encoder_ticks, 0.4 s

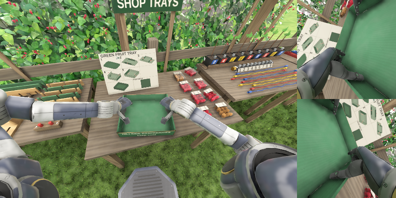R joints 62 51 -94 116 23 -68 18, 481 -165 40, 22 -21 -95, 86 50 9, 63, tips 43 -3 123, 15 106 124, 6 44 74, -10 40 66, -22 39 59. L joints 39 94 -119 108 32 -41 58, 505 103 38, 25 17 -95, -75 66 -8, 64, tips 44 4 122, 15 -105 124, 6 -43 74, -10 -40 66, -22 -39 60. Torso joints 521. Base. Head -6 49. Camera 111 -8 580, 66 -7 -75, -10 -100 0
2753,2626,975,3366,2308,1272,2252,63,43,-3,123,15,106,124,6,44,74,-10,40,66,-22,39,59,2488,3118,699,3279,2412,1579,2713,64,44,4,122,15,-105,124,6,-43,74,-10,-40,66,-22,-39,60,521,0,0,2048,1983,2601

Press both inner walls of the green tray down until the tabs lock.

2874,2525,907,3393,2151,1365,2290,88,-10,-35,106,15,106,124,6,44,74,-10,40,66,-21,39,60,2596,2961,735,3311,2167,1521,2793,89,-6,37,105,15,-105,124,6,-43,74,-10,-40,66,-21,-39,59,521,0,0,2048,1982,2601
